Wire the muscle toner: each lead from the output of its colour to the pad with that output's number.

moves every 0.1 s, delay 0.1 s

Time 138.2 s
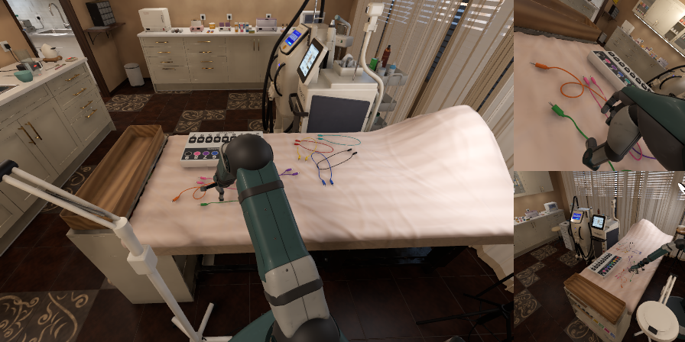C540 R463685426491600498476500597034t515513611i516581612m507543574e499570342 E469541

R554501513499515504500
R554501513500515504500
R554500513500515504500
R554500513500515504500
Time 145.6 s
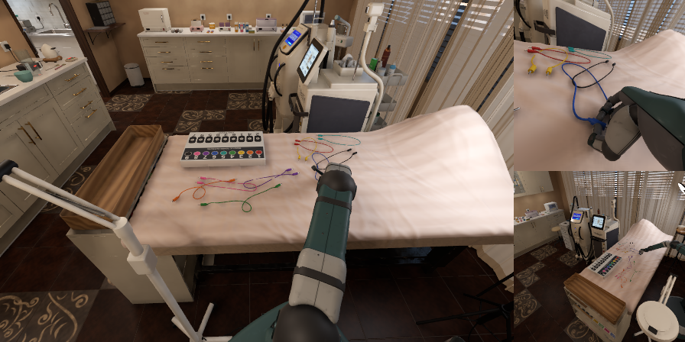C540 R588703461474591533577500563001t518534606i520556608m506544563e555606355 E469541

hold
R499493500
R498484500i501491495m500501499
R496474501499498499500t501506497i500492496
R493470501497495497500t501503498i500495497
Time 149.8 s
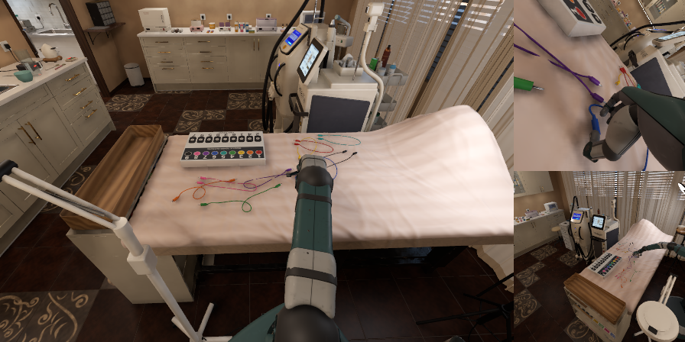C540 R561702463514599500502500600020t517522606i517571608m506544571e541606359 E469541

hold
hold
R500496500t498490504i498510504
R500492500m500500501
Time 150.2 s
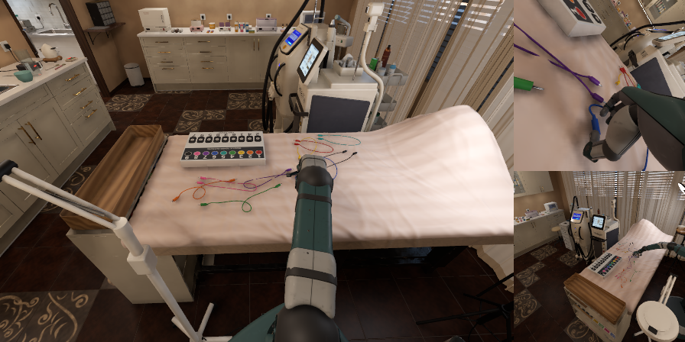C540 R561701463514599500502500600023t517521607i516573609m506544574e541606359 E469541

R500487500t498492504
R500482500
R500479499i500501500
R499476498
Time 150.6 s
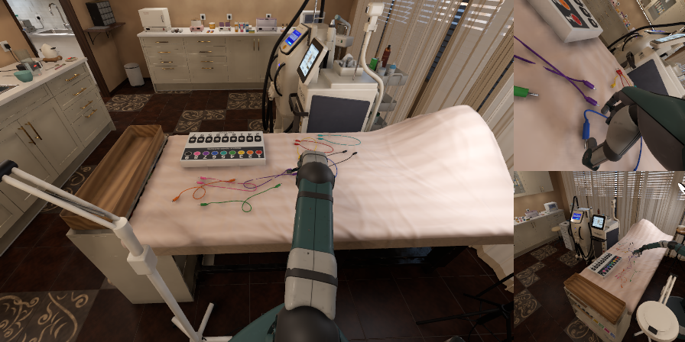C540 R561695463514599500502500600035t515513611i515581612m506544574e541602359 E469541

R498472489500502502500
R496469478500504503500
R495472465500506504500
R494477457500507505500
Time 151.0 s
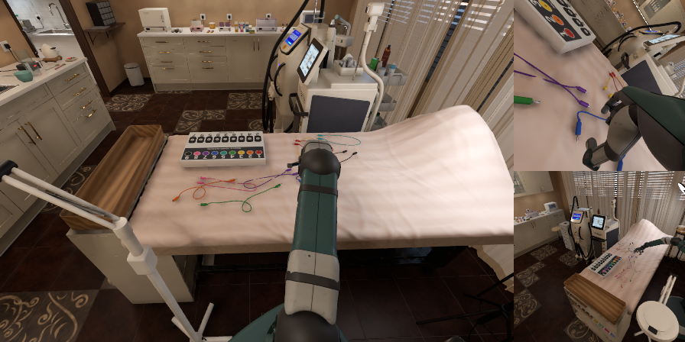C540 R559683457511599500506499600035t515513611i515581612m506544575e540589355 E469541

R493481454500508506500
R493483454500508506500
R494486458500508505500
R495489465499506505500
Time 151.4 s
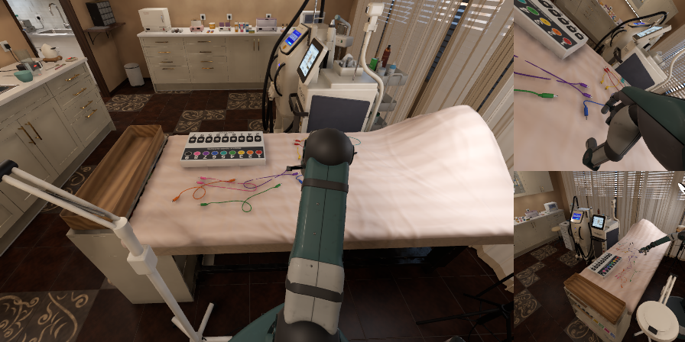C540 R556675437503600501518499598035t515513611i515581612m506544575e538568343 E469541

R497494480499504503500
R500498493
hold
hold
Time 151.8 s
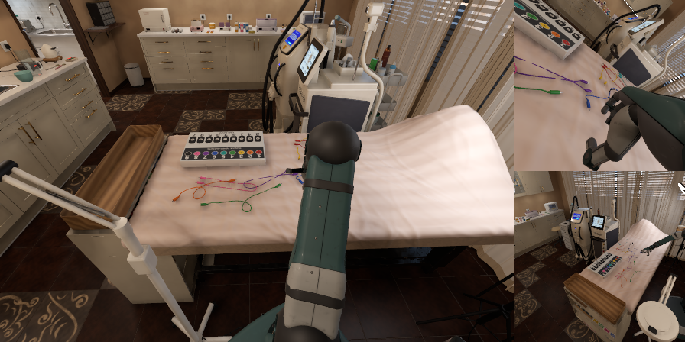C540 R555673430500600500523500597035t515513611i515581612m506544575e538561337 E469541

R493498493500499500500t501505495i501494495
R484495484500498500500t501507498i500499500
R476492475500496500500t500503500i500497500m500500499
R470491468500495500500t501501498i501497498m500499500
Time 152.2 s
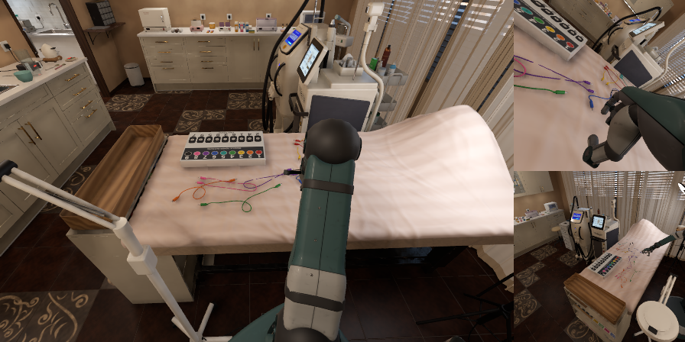C540 R551671425500600500521500598029t516518609i515579610m506544575e536559335 E469541

R467490465500495500500t501506498i502491497
R465489463499494500500t500499500i500501500m500500499
R464490463499493500500t500506498i501494498m500500497
R463490463499493500500t500502499i500497499m500501500
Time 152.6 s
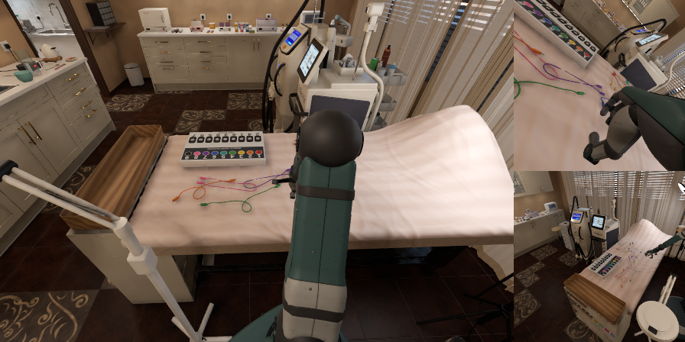C540 R537667410500600500512500599024t516520608i516574609m506543574e530549325 E469541

R463490463499493500500t500501498m500500501
R462489463499492500500t500500499i501494499m500500501
R461490465499491500500t501502500i500499500m500500501
R460491466500491501500t501503499i501497499m500500499
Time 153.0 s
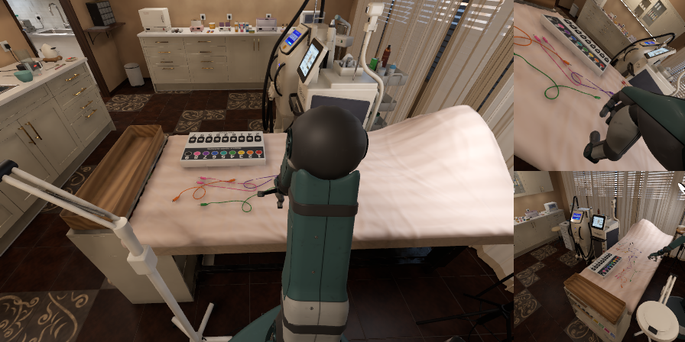C540 R521662394501600500500500600018t516522606i517568607m506544574e525542312 E469541

R458492467500490501500t501502500i500502500m500500501
R457493468499488500500
R454494470499487500500i499502501m500500501
R452495472499487501500
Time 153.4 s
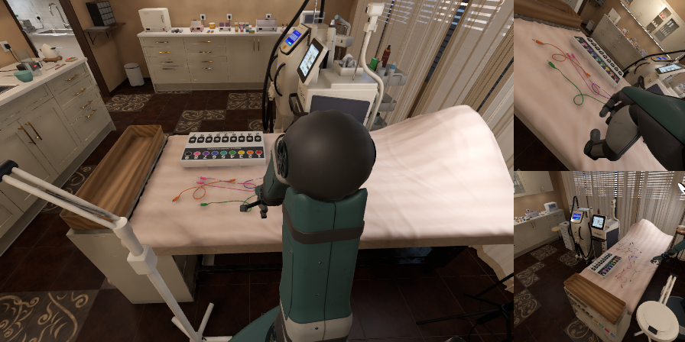C540 R502659378501600501481500598016t517525606i517569607m506544575e520537297 E469541

R451497475499486501500
R449498478499485500500
R450499481499486500500
R453500484500487501500
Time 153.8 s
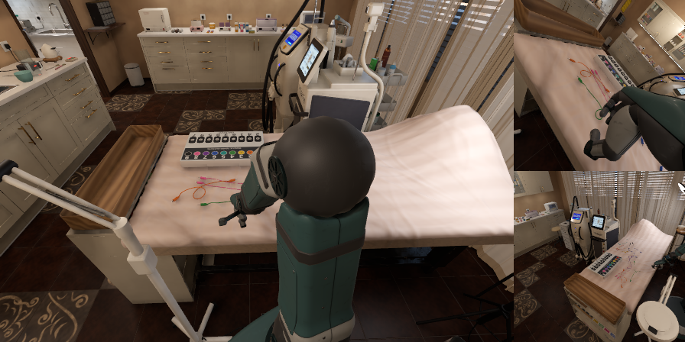C540 R485658370501600500464501593017t517525606i517569608m506544575e518536293 E469541

R462500487500490501500
R471500490500493501500
R483500494500496501500
hold
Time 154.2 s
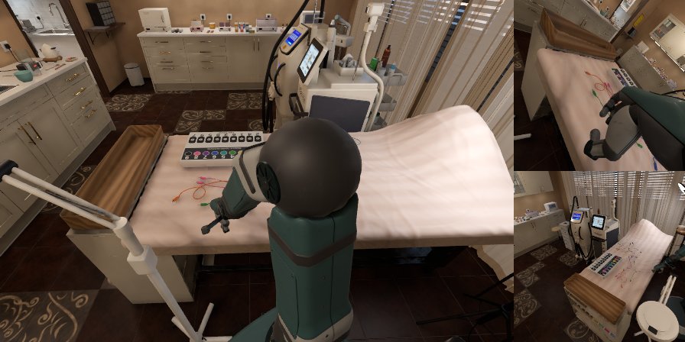C540 R471658365500600500451500587017t517525606i517569608m506544575e515536293 E469541

hold
hold
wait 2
E506500
E522500
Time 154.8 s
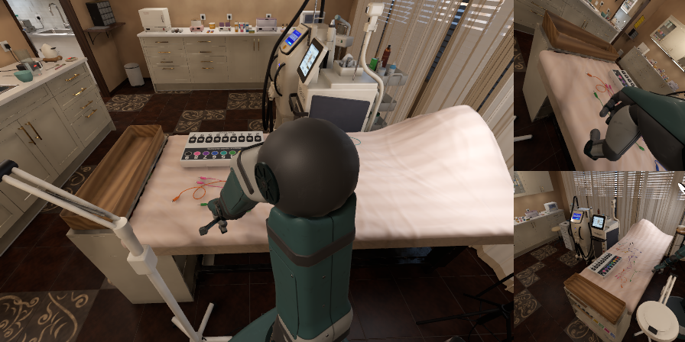C540 R471658364500600500451500587017t517525606i517569608m506544575e515536293 E469541

E547500
E576500
E604500
E629501
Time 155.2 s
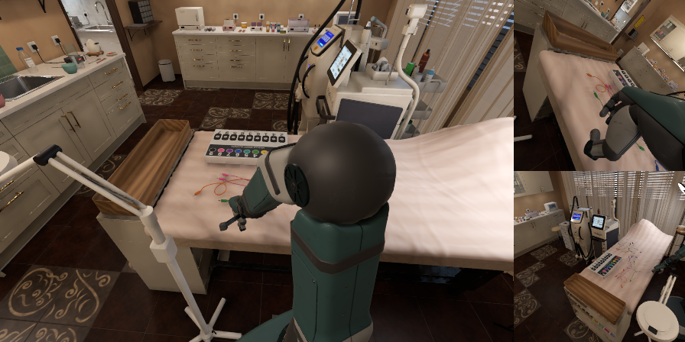C540 R493658368500600500466500594017t517525606i517569608m506544575e525536290 E478541

E648501
E662501
E669501
E669501
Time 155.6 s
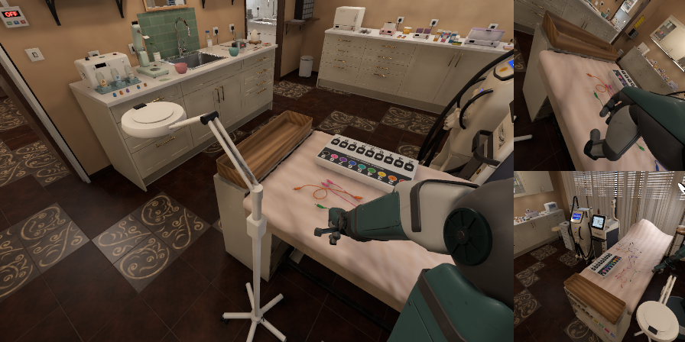C540 R574658349500600500525500597017t517525606i517569608m506544575e556536267 E512541

E663501
E650500
E630500
E606500
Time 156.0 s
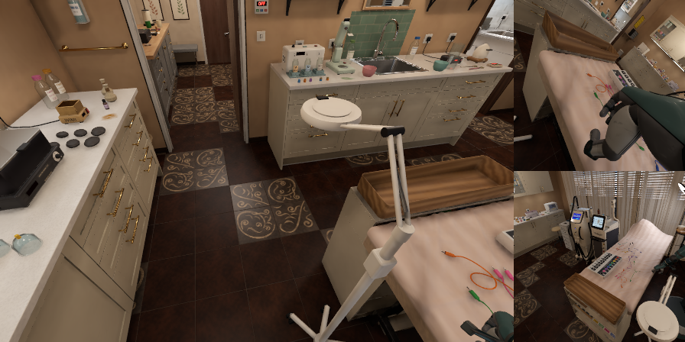C541 R635658273500600500583500556017t517525606i517569608m506544575e568536222 E553541

E577501
E546500
hold
hold
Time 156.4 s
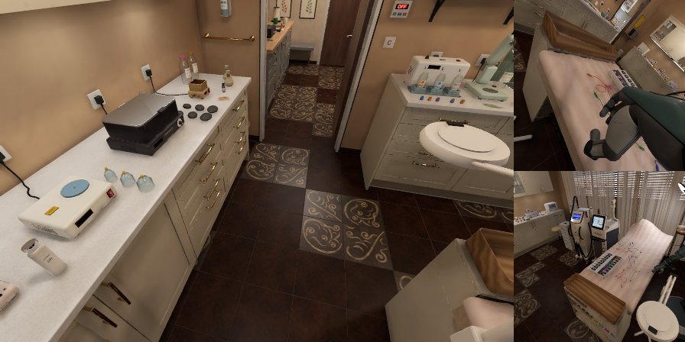C541 R642658219500600500598500521017t517525606i517569608m506544575e561536198 E576541

hold
hold
hold
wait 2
B494500500
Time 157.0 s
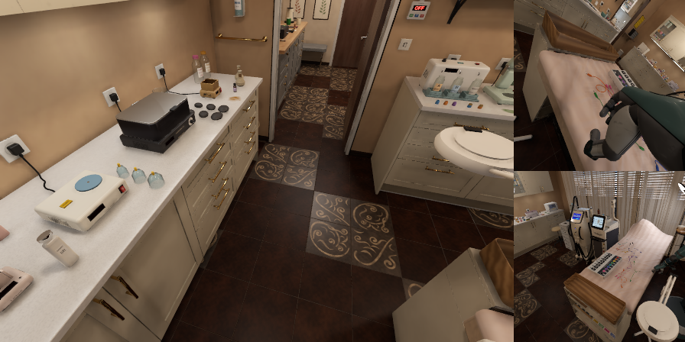C541 R641658216500600500598500518017t517525606i517569608m506544575e560536197 E577541

B482500500
B467500499
R497498500500500500500 B455500499
B447500499
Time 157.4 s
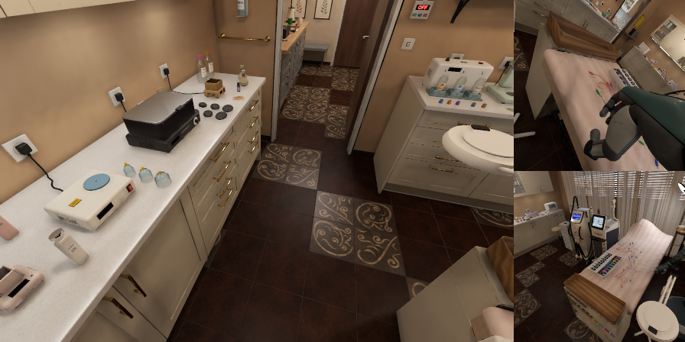C541 R641658216500600500598500518017t517525606i517569608m506544575e560536197 E577541

B441500499
B439500498
B441500498
B446500499
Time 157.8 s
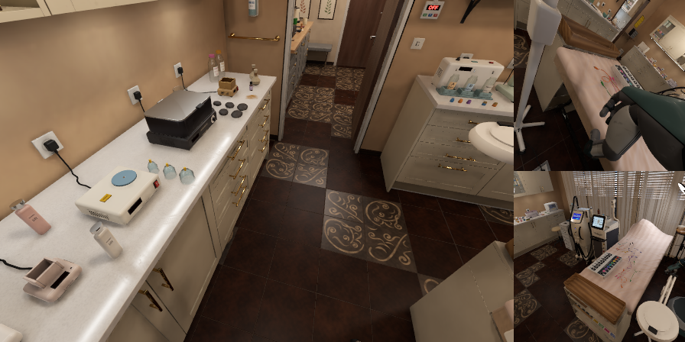C541 R641658216500600500598500518017t517525606i517569608m506544575e563536197 E577541

B454500499
B466500500
B479500500
B491500501
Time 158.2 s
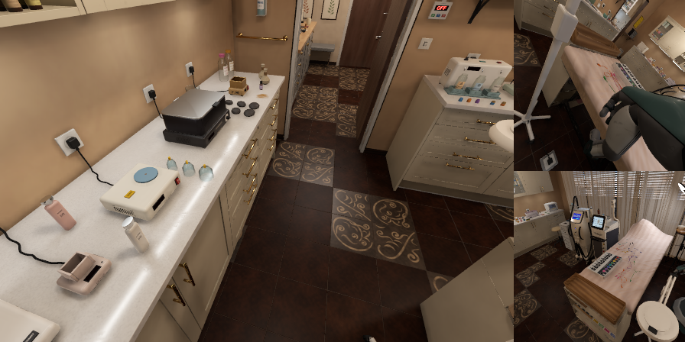C541 R642658216500600500598500518017t517525606i517569608m506544575e561536197 E577541

B499500504
B501500511
B501500519
B501500526
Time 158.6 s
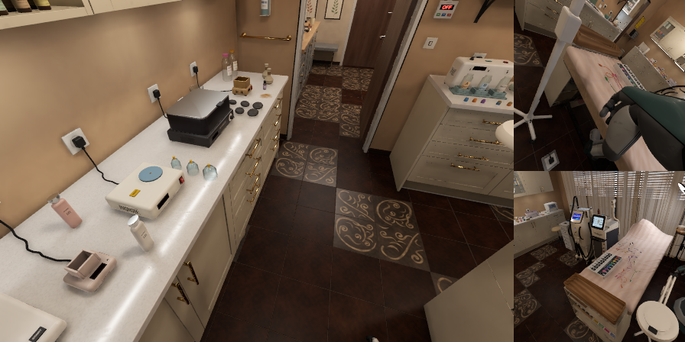C541 R641658216500600500598500518017t517525606i517569608m506544575e559536196 E577541

B501500532
B501500538
B502500545
R500500501 B502500551
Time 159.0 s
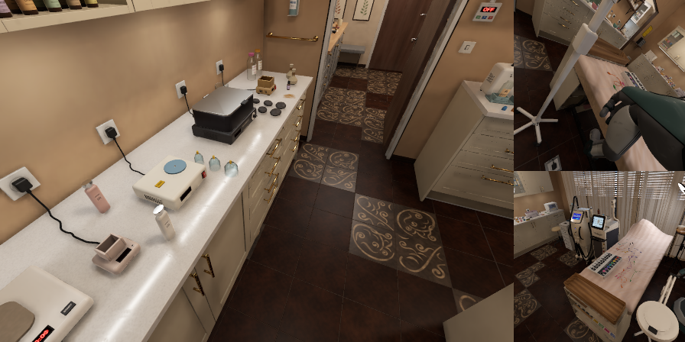C541 R641658216500600500598500518017t517525606i517569608m506544575e560536197 E577541

B502500556
B502500561
B502500566
B503500571
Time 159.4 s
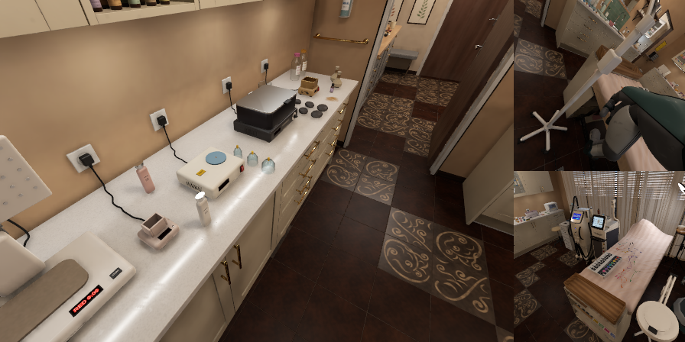C541 R641658216500600500598500518017t517525606i517569608m506544575e560536196 E577541

B503500573
B503500577
B502500580
R499500501500499500500 B503500582
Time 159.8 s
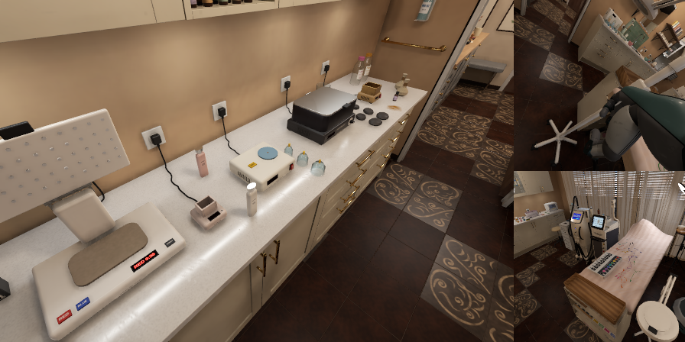C541 R641658216500600500598500518017t517525606i517569608m506544575e560536196 E577541

B503500583
R500500500500500500500 B503500584
B503500585
B503500584
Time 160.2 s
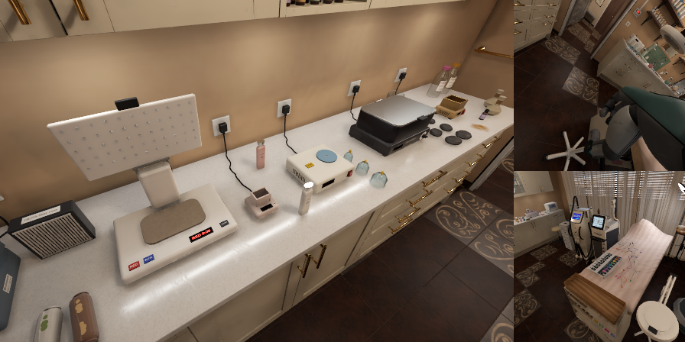C541 R641658216500600500598500519017t517525606i517569608m506544575e560536196 E577541

B503500584
B503500583
B503500580
B503500577
